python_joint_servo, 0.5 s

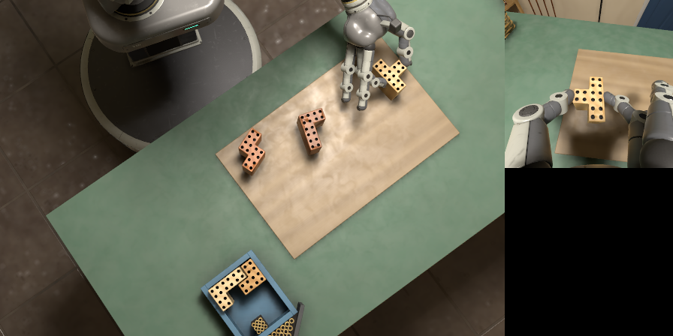R joints -31 37 46 126 89 -69 65, 392 481 79, 71 28 -65, 37 -93 0, 48, tips 0 -37 175, 30 113 167, 0 34 177, -30 113 166. Torso joints 660. Base. Camera 675 68 1355, -14 4 -99, 33 94 -1
arm.servo_j([-0.548, 0.639, 0.800, 2.197, 1.550, -1.198, 1.135])
arm.gripper.move(0.048)
arm.move_thumb(0.000, -0.037, 0.175)
arm.move_index(0.030, 0.113, 0.167)
arm.move_middle(0.000, 0.034, 0.177)
arm.move_ring(-0.030, 0.113, 0.166)
torso.move(0.660)
base.move(0.000, 0.000, 0.000)

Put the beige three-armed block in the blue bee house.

arm.servo_j([-0.382, 0.476, 0.879, 2.247, 1.579, -1.051, 0.977])
arm.gripper.move(0.033)
arm.move_thumb(0.000, -0.011, 0.167)
arm.move_index(0.030, 0.103, 0.173)
arm.move_middle(0.000, -0.006, 0.161)
arm.move_ring(-0.030, 0.099, 0.175)
torso.move(0.661)
